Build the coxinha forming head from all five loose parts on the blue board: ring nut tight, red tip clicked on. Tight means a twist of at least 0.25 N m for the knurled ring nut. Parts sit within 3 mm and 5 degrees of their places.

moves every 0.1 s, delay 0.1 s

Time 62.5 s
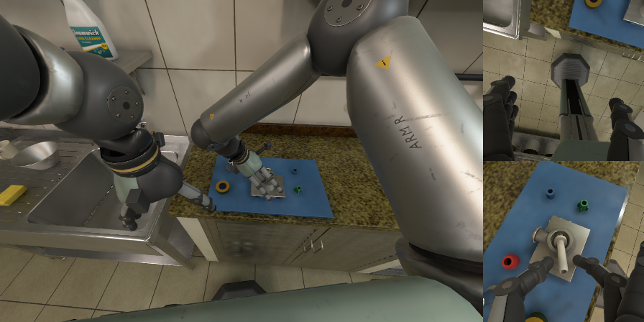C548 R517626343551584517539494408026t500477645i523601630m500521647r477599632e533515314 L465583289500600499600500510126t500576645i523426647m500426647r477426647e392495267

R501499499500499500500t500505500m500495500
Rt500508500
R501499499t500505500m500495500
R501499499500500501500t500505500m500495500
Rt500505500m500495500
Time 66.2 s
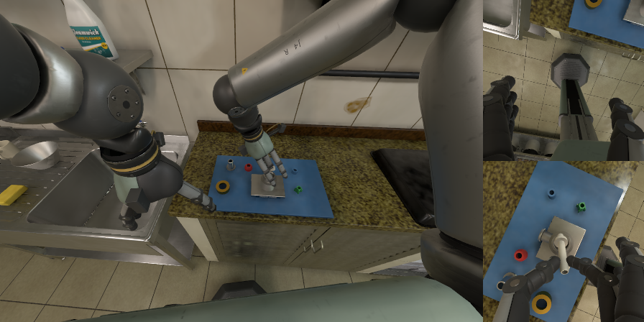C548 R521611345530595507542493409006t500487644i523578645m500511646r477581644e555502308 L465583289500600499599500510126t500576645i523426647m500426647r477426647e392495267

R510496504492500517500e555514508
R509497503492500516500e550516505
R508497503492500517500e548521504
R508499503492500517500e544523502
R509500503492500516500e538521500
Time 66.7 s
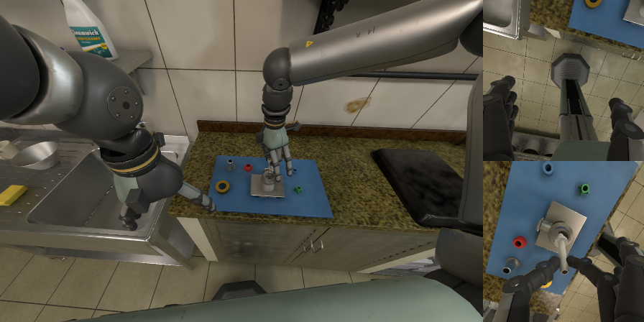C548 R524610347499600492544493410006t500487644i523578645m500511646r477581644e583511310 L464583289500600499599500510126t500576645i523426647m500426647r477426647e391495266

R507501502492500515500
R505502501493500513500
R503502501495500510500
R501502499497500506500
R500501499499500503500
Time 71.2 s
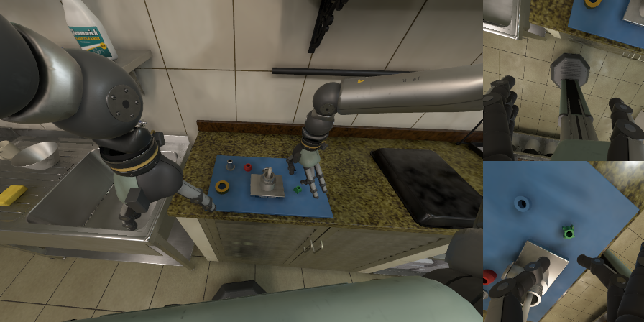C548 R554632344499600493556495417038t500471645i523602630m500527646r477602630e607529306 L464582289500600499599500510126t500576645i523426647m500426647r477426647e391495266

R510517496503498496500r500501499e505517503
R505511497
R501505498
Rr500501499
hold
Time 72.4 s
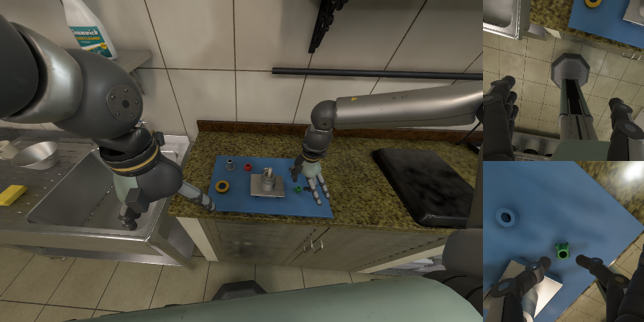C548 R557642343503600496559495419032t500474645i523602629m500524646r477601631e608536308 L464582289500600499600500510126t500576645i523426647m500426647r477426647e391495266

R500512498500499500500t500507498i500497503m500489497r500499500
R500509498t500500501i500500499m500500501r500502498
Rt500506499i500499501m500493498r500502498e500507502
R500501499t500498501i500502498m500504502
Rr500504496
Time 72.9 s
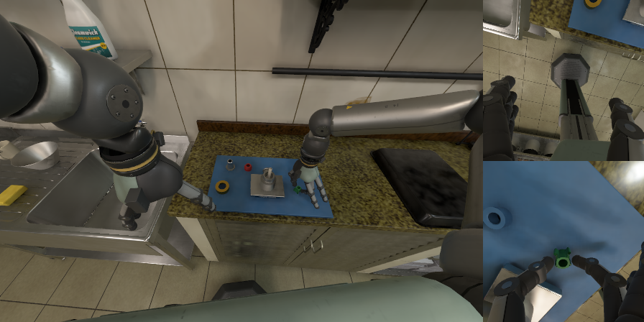C548 R557646343503600496560495420022t500478644i523602629m500518645r477598633e608539309 L464582289500600499600500510126t500576645i523426647m500426647r477426647e391495266

hold
Rt500501500i500501499m500499500
Rt500505500m500495500
R499499499
Rt500505500m500495500
Rt500505500m500495500
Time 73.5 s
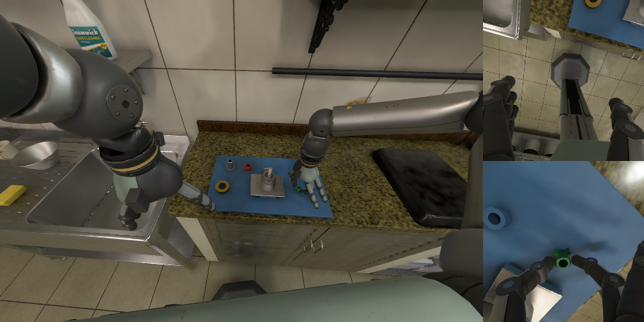C548 R557646343503600496560495420019t500480645i523601631m500517647r477598633e608539309 L464582289500600499599500510126t500576645i523426647m500426647r477426647e391495266

Rt500505500
Rt500502499m500496498
R499498498t500505498i500499500m500490496r500503498
R499496498t500509496i500496503m500484493r500499501
R499490499t500510496i500494505r500496503
R497484499t500511496i500495504m500484494r500493506
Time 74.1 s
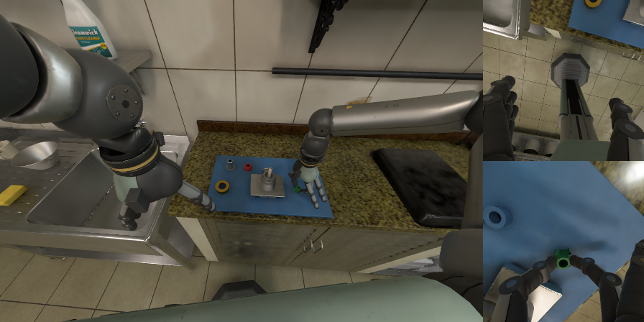C548 R557645343503600496560495420014t500483645i523595635m500514646r477599633e608538309 L464582289500600499599500510126t500576645i523426647m500426647r477426647e391495266

R491474500500499500500t500510496i500496503r500493505
R483465502500498500500r500494504
R476462502500497500500i500497502
R471462503500497500500
R469463504500498500500e476478507
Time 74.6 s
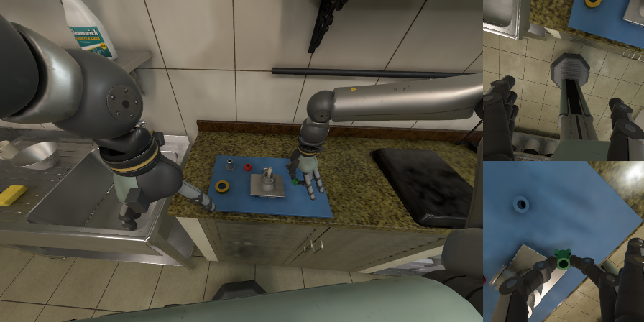C548 R549630344503600496562495422013t500483644i523590639m500514646r477586642e603530310 L464582289500600499600500510126t500576645i523426647m500426647r477426647e391495267

R468464504500498500500i500499501e471473506
R467467504500497500500e469471504
R467469504500497500500e469475503
R470475503500497500500
R474481502500497500500
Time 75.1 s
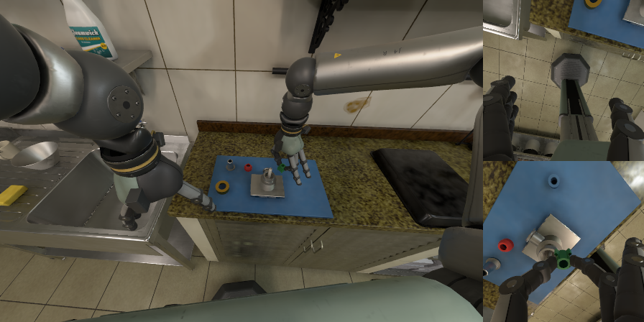C548 R532612347504600496566495425013t500483644i523588641m500514646r477585643e588517312 L464582289500600499600500510126t500576645i523426647m500426647r477426647e391495266

R483491501500498500500
R490498501
R496501500500499501500
hold
hold
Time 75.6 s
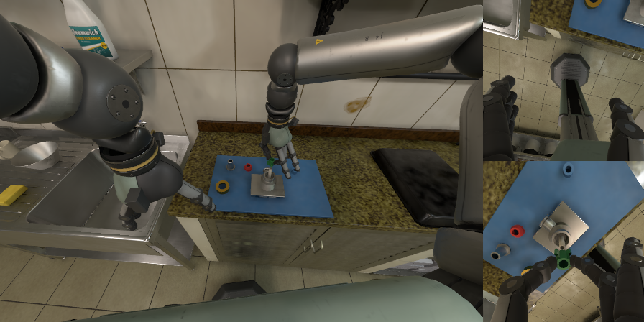C548 R525609348504600496568495427013t500483644i523587641m500514646r477585643e584516313 L464582289500600499599500510126t500576645i523426647m500426647r477426647e391495266

hold
R501505499501500499500
R501511500
R501513499500500499500
R501510500500500499500
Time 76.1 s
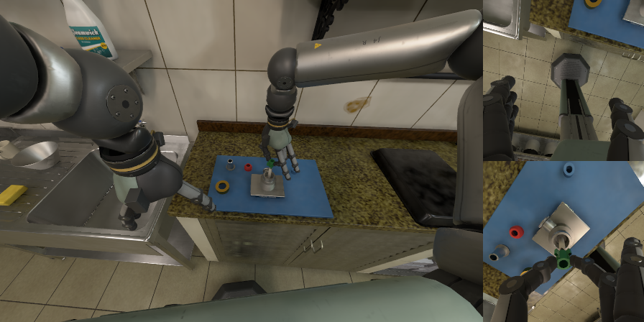C548 R526612348504600497568494427013t500483644i523587641m500514646r477585643e584517314 L464582289500600499600500510126t500576645i523426647m500426647r477426647e391495267

R501509499500500499500
R500508498
R500512498
R500517499
R500519499
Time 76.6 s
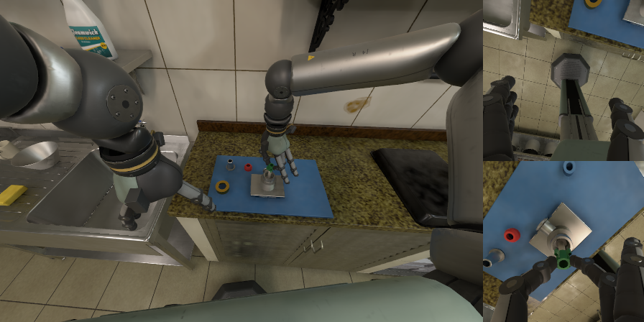C548 R526619348505600496568494427013t500483644i523587641m500514646r477585643e583521316 L464582289500600499599500510126t500576645i523426647m500426647r477426647e391495266

R500517499
R500513499
R500510499
R501508498
R501507498e497501502
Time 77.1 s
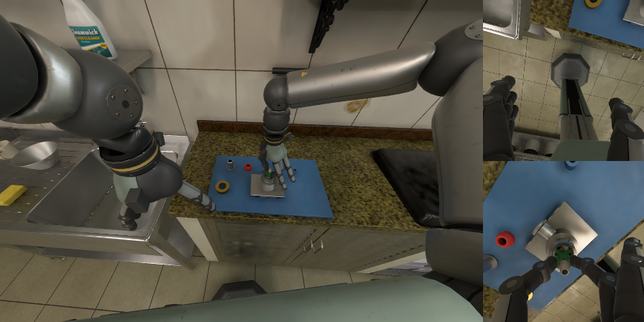C548 R526627348505600496568494427013t500483644i523587641m500514646r477585643e582525318 L464582289500600499599500510126t500576645i523426647m500426647r477426647e391495266

Re496499501
hold
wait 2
Rt500507497m500488495r500503498
R500499499500499500500t500502499m500496498r500501499
Rt500499500i500501500m500501500r500501500
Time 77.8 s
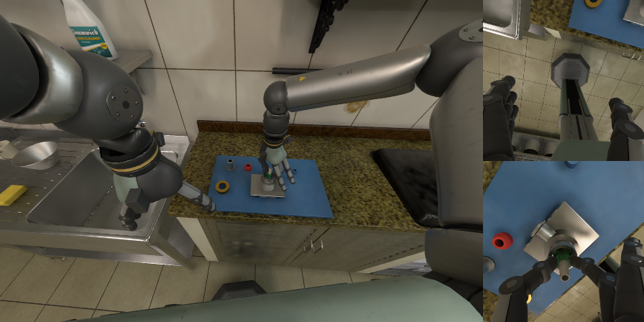C548 R526628348505600496568494427014t500483644i523587641m500515646r477584643e582525318 L464582289500600499600500510126t500576645i523426647m500426647r477426647e391495266

R500498499
R500492498t500499500r500502499
R500483499t500499500m500501500
R497471501t500496500m500503500r500503498
R491463505t500492500i500506496m500508500r500507495
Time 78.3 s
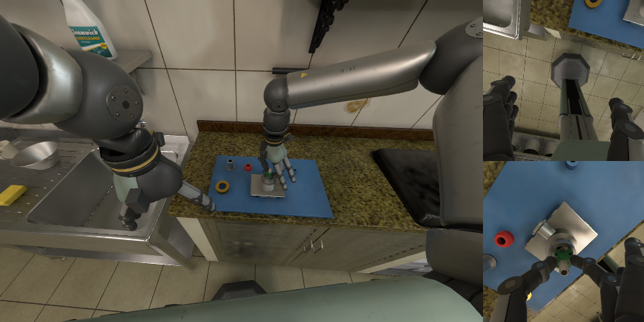C548 R526623348505600496569494428018t500481644i523588641m500517647r477585643e582521317 L464582289500600499599500510126t500576645i523426647m500426647r477426647e391495266

R477471513t500489501i500510493m500510500r500510493
R465484521500500500500t500489501i500510492m500511500r500508494
R458498526t500493500i500508494r500513490
R458507527501500501500t500496500r500510492
R460514526r500508494
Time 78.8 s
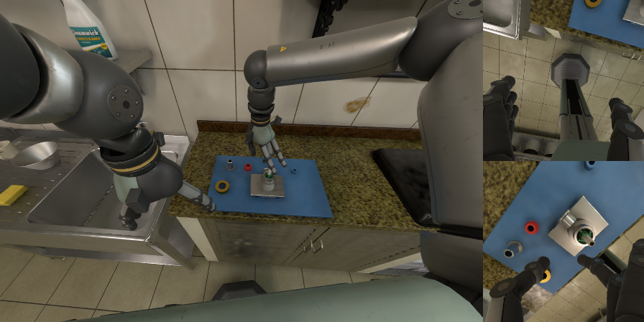C548 R510614358505600496569493428042t500470645i523597634m500529647r477593637e563520320 L464582289500600499600500510126t500576645i523426647m500426647r477426647e392495267

R462517525i500504496
R464520523i500504496r500504497
R467523521501501501500r500504496
R473524517r500504496
R480523513
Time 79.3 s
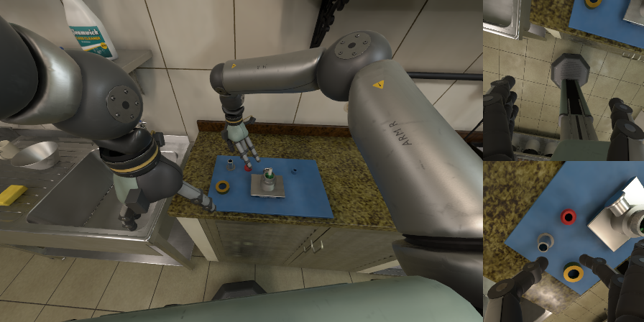C548 R490625372504600496568494427044t500469645i523598633m500530647r477599632e537533323 L465582288500600499599500510126t500576645i523426647m500426647r477426647e392494266

R489518507r500503498
R496512502
R501505500r500504496
Rr500502498
hold
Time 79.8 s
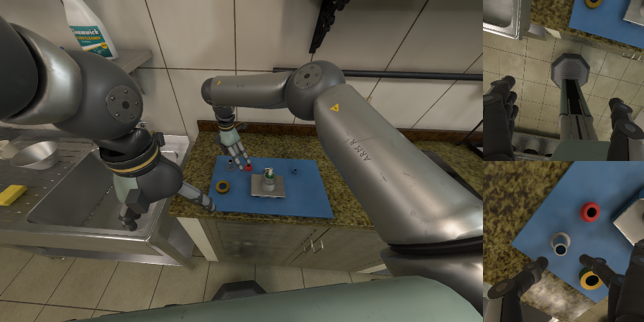C548 R485633375504600497568495427044t500469645i523598633m500530647r477601630e532538323 L465582288500600499599500510126t500576645i523426647m500426647r477426647e392494266

hold
hold
hold
R502499498
R503499498
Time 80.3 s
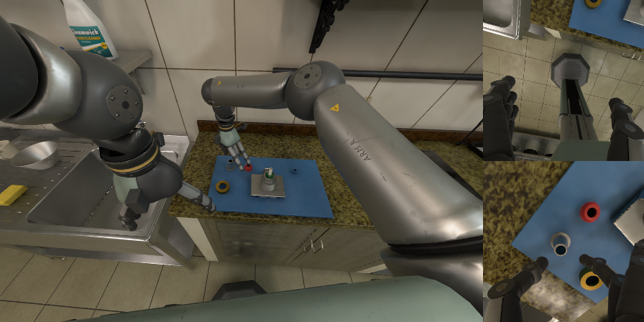C548 R485633375504600497568495427044t500469645i523598633m500530647r477602629e532538323 L465582288500600499600500510126t500576645i523426647m500426647r477426647e392495266

hold
hold
hold
R501505500t500504500m500496500
R501510500t500503499m500496499
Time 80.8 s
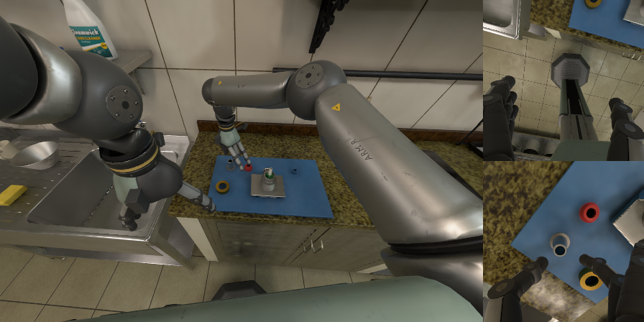C548 R485633375503600497568495427043t500469645i523598633m500530647r477602629e532539323 L465582288500600499599500510126t500576645i523426647m500426647r477426647e392495266

R500513500t500506499i500502498m500490498r500497503
R500513501t500502500i500505496m500498500r500501500
R501513499t500503500i500504496m500497500r500499500
R502511499t500500501i500505495m500502501r500501499
R502509499r500502498
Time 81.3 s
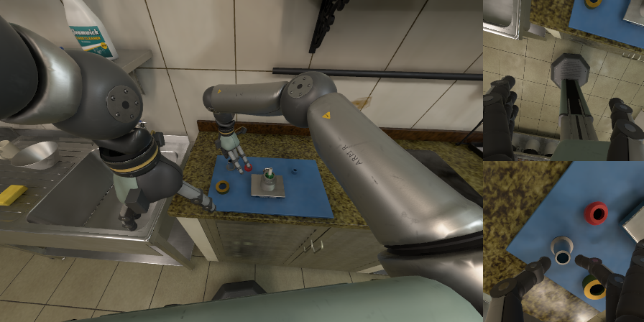C548 R485640375504600497568495427033t500474645i523599632m500524646r477600631e531544323 L465582288500600499599500510126t500576645i523426647m500426647r477426647e392495266

R502507498t500499500r500503497
R501503498r500504497
Ri500504496
hold
Rr500501499
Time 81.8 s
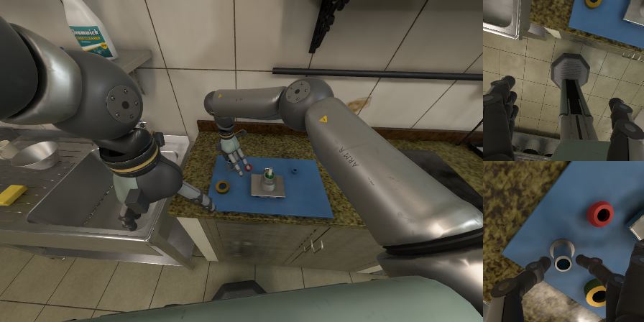C548 R485643376503600497568495427034t500473645i523598633m500525647r477602629e530545324 L465582288500600499600500510126t500576645i523426647m500426647r477426647e392495266

Rt500501500m500498500
R502500498t500505500m500495500
R502501498500499501500t500508500
Rm500495500
R501499499501500500500m500495500
R501499499501501500500t500499500m500495500
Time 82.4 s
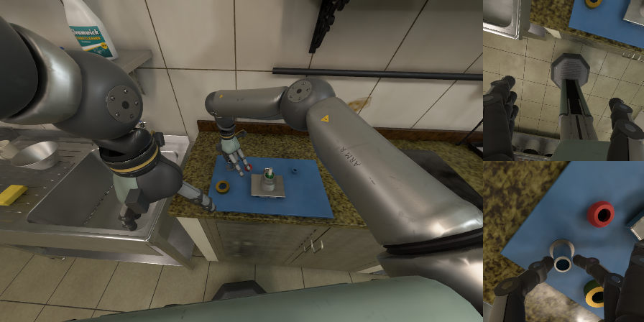C548 R485643375503600497569496427023t500479645i523598633m500520647r477603629e531545324 L465582288500600499600500510126t500576645i523426647m500426647r477426647e392495266

Rt500503499i500504496m500495498r500499501
Rt500509497i500502499m500487495r500495504
Rt500516494i500498501m500479490r500494505
R501498499t500516494i500495504m500479491r500494505
R501495498t500516494i500494505m500478491r500494505
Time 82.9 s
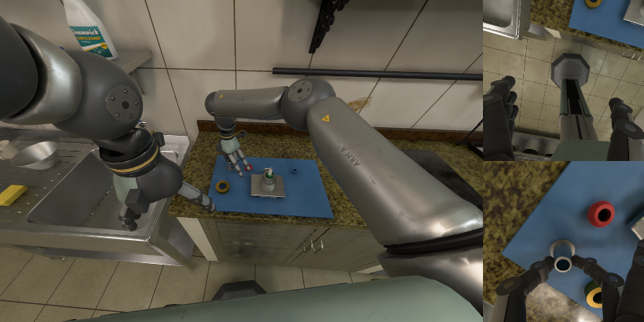C548 R485643376503600497568496427019t500480644i523597634m500517646r477598633e531545324 L465582288500600499600500510126t500576645i523426647m500426647r477426647e392495266

R502489498i500493505r500494505
R504482497r500493505
R510472492i500496503m500477490r500493504
R517465487i500495503r500495503
R525463483r500494504e532468499
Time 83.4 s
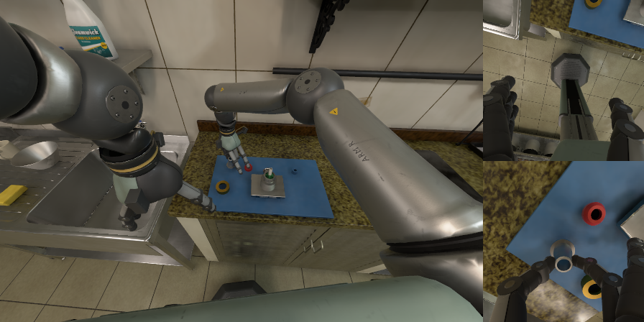C548 R487634374503600498568496427019t500481644i523590639m500517646r477589640e539536324 L465583288500600499599500510126t500576645i523426647m500426647r477426647e392495266

R530466479499500500500i500498501r500493504e537470497
R533468477i500498501r500495503e540473495
R535471476
R535474475i500497501r500498501
R536475475
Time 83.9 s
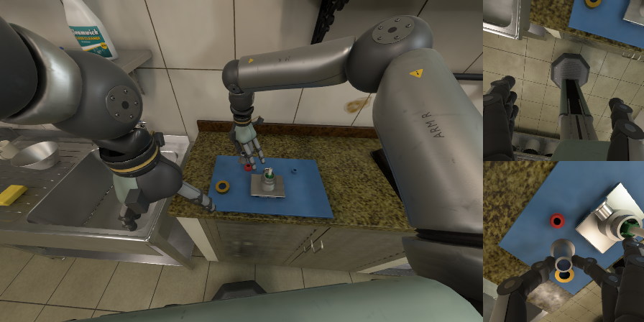C548 R504617363503600498568496427019t500481644i523585642m500517646r477583643e562521321 L464582288500600499600500510126t500576645i523426647m500426647r477426647e391495266

R536478474i500497501
R537481474499500500500i500496502
R533486477e532483483
R527491481e523483483
R518497486e515492490
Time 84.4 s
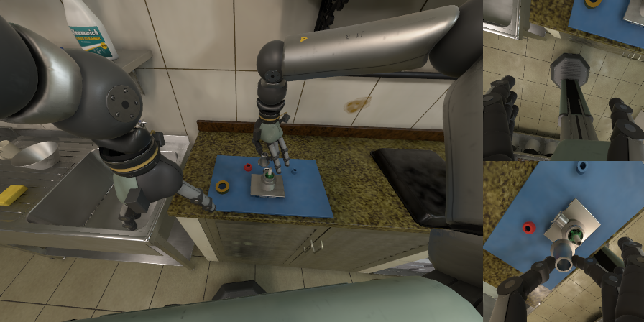C548 R522608351503600498568496427019t500481644i523580644m500517646r477581644e581513312 L464583289500600499599500510126t500576645i523426647m500426647r477426647e391495266

R510502491e508500497
hold
hold
hold
hold
